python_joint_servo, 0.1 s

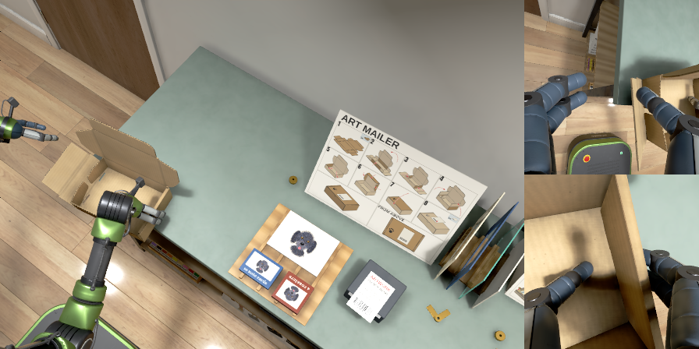R joints -18 9 102 18 -85 101, 574 -75 828, 38 -26 -89, -1 -96 28, 43, tips 0 -29 146, 12 30 146, -12 30 146. L joints 31 8 108 73 -102 80, 561 298 932, 56 -32 -77, -1 -93 38, 55, tips 0 37 146, 12 -36 147, -12 -35 147. Torso joints 583. Base. Camera 306 -663 2207, 36 26 -90, 58 -82 0
right.servo_j([-0.321, 0.158, 1.773, 0.309, -1.480, 1.755])
right.gripper.move(0.043)
right.move_thumb(0.000, -0.029, 0.146)
right.move_index(0.012, 0.030, 0.146)
right.move_middle(-0.012, 0.030, 0.146)
left.servo_j([0.537, 0.146, 1.881, 1.280, -1.783, 1.397])
left.gripper.move(0.055)
left.move_thumb(0.000, 0.037, 0.146)
left.move_index(0.012, -0.036, 0.147)
left.move_middle(-0.012, -0.035, 0.147)
torso.move(0.583)
base.move(0.000, 0.000, 0.000)

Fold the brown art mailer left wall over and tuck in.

right.servo_j([-0.326, 0.158, 1.743, 0.294, -1.470, 1.754])
right.gripper.move(0.061)
right.move_thumb(0.000, -0.049, 0.148)
left.servo_j([0.564, 0.070, 1.915, 1.281, -1.741, 1.378])
torso.move(0.582)
